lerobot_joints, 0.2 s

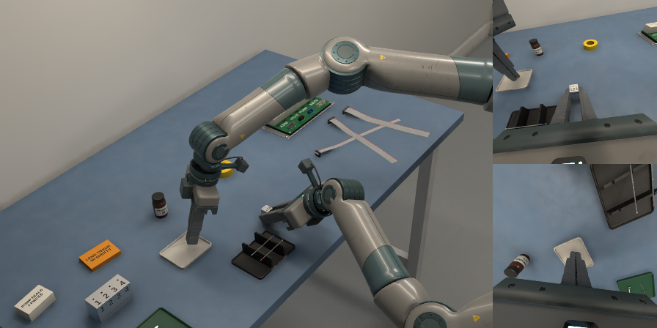R joints 100 23 -120 54 -72 60 -159, 853 -265 36, 26 3 -97, -12 99 0, 1. L joints 60 -8 -71 81 -153 61 35, 667 -321 23, 53 -59 -62, -74 -67 0, 20. Torso joints 661. Camera 815 817 1030, -7 -80 -60, -99 14 -6
{"right_j1.pos": 99.6, "right_j2.pos": 23.4, "right_j3.pos": -120.2, "right_j4.pos": 54.2, "right_j5.pos": -72.4, "right_j6.pos": 60.1, "right_j7.pos": -159.4, "right_grip.pos": 1, "left_j1.pos": 59.6, "left_j2.pos": -7.9, "left_j3.pos": -71.0, "left_j4.pos": 81.4, "left_j5.pos": -152.6, "left_j6.pos": 60.8, "left_j7.pos": 34.7, "left_grip.pos": 15, "t1.pos": 661.1}

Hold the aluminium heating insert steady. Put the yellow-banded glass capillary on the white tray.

{"right_j1.pos": 98.7, "right_j2.pos": 23.5, "right_j3.pos": -120.3, "right_j4.pos": 54.1, "right_j5.pos": -72.7, "right_j6.pos": 59.3, "right_j7.pos": -159.4, "right_grip.pos": 4, "left_j1.pos": 59.6, "left_j2.pos": -7.9, "left_j3.pos": -71.0, "left_j4.pos": 81.3, "left_j5.pos": -152.6, "left_j6.pos": 60.8, "left_j7.pos": 34.6, "left_grip.pos": 12, "t1.pos": 661.1}
